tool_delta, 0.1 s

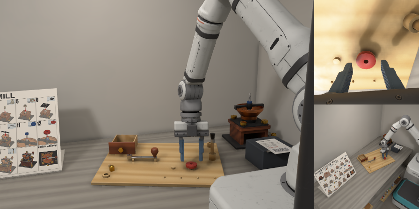R 102 437 942, -1 98 -20, 100 0 -2, 50. Base. Camera 488, -1 26 97, 100 3 0

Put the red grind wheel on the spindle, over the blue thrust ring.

R502499513 B500500500
